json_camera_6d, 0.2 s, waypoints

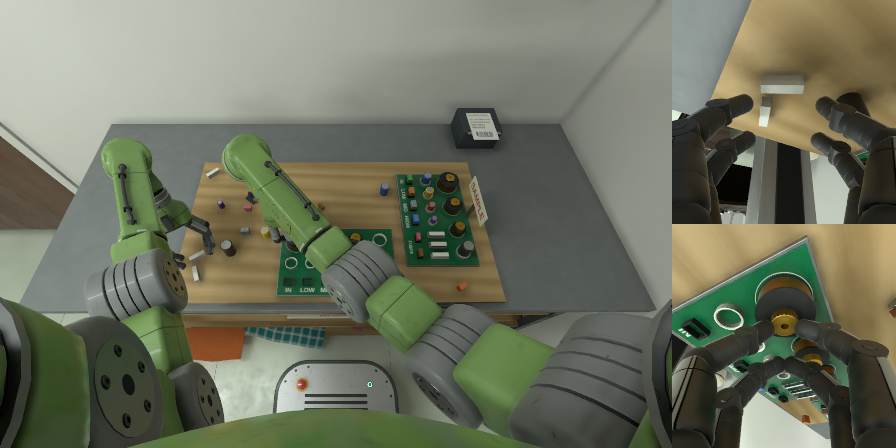R -89 27 753, 30 59 75, 41 -79 45, 16, tips 19 -15 146, 18 17 145, -18 6 146, -18 -6 146. L -347 72 746, 23 76 60, 84 -47 27, 52, tips 18 34 146, 18 -34 147, -18 -34 147, -18 34 147. Base. Head 0 60. Camera 740, 0 -50 -87
{"right": {"position": [-0.089, 0.027, 0.753], "rotation": [-0.859, -0.170, 0.483, 0.411, -0.791, 0.453], "gripper": 0.016, "thumb": [0.019, -0.015, 0.146], "index": [0.018, 0.017, 0.145], "middle": [-0.018, 0.006, 0.146], "ring": [-0.018, -0.006, 0.146]}, "left": {"position": [-0.347, 0.072, 0.746], "rotation": [-0.485, -0.443, 0.754, 0.842, -0.469, 0.267], "gripper": 0.052, "thumb": [0.018, 0.034, 0.146], "index": [0.018, -0.034, 0.147], "middle": [-0.018, -0.034, 0.147], "ring": [-0.018, 0.034, 0.147]}, "base": [0.000, 0.000, 0.000], "head": [0.002, 1.049]}

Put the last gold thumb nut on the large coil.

{"right": {"position": [-0.088, 0.028, 0.756], "rotation": [-0.865, -0.156, 0.477, 0.396, -0.797, 0.457], "gripper": 0.017, "thumb": [0.019, -0.016, 0.146], "index": [0.018, 0.018, 0.145], "middle": [-0.018, 0.007, 0.145], "ring": [-0.018, -0.007, 0.146]}, "left": {"position": [-0.347, 0.071, 0.746], "rotation": [-0.486, -0.443, 0.753, 0.842, -0.469, 0.267], "gripper": 0.051, "thumb": [0.018, 0.034, 0.146], "index": [0.018, -0.034, 0.146], "middle": [-0.018, -0.034, 0.147], "ring": [-0.018, 0.034, 0.147]}, "base": [0.000, 0.000, 0.000], "head": [0.002, 1.049]}
